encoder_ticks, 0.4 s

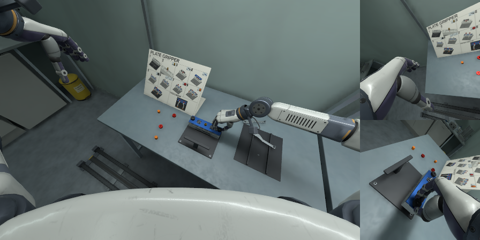R joints 68 66 -90 112 95 -42 -36, 453 -203 83, 0 0 -100, 30 96 0, 16, tips 12 29 124, 23 60 126, 6 59 125, -10 43 56, -22 42 51. L joints 64 59 -18 119 70 -113 37, 474 337 412, 0 0 -100, -100 0 0, 96, tips 15 12 123, 21 -106 124, 4 -106 125, -13 -107 122, -28 -104 102. Torso joints 776. Camera 124 2 627, 58 1 -82, 1 -100 0
2818,2794,1027,3321,3132,1567,1636,16,12,29,124,23,60,126,6,59,125,-10,43,56,-22,42,51,2771,2723,1844,3399,2849,766,2466,96,15,12,123,21,-106,124,4,-106,125,-13,-107,122,-28,-104,102,776

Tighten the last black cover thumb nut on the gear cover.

2823,2802,1027,3336,3117,1562,1659,22,12,24,124,22,64,126,6,63,125,-10,43,56,-21,41,51,2772,2723,1845,3400,2850,765,2467,96,15,12,123,21,-106,124,4,-106,125,-13,-107,122,-28,-104,102,776
